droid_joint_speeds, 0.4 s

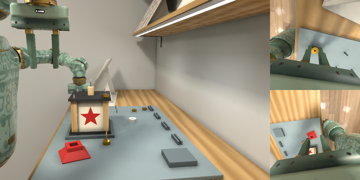R joints 137 65 -88 117 -119 149 82, 362 -301 291, 0 0 -100, -99 -11 0, 35. L joints 106 71 -104 131 -125 98 -60, 378 295 30, 0 0 -100, 100 -1 0, 24. Torso joints 276. Base. Camera 487 -805 322, 16 97 -18, 99 -16 2

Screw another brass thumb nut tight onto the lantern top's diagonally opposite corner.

[0.00, 0.00, 0.00, 0.00, 0.00, 0.00, 0.00, 0.68, 0.26, -0.17, 0.29, 0.04, 0.23, 0.42, 0.41, 0.88, 0.000, 0.000, 0.000, 0.000]
